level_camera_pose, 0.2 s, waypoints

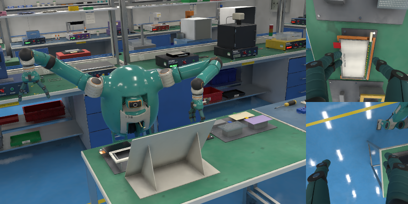R -679 501 1622, 1 100 -1, 96 0 27, 126, tips 0 -75 146, 12 74 147, -12 74 147. L 225 732 1705, -1 100 0, 42 1 -91, 73, tips 0 46 146, 12 -44 147, -12 -44 147. Base. Camera 824, -2 33 94, 100 5 0
R330625656501600499596500527126t500500500i500500500m500500500 L556683676499600500542501409073t500500500i500500500m500500500 B500500500

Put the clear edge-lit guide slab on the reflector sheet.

L569680677499600501542501409073
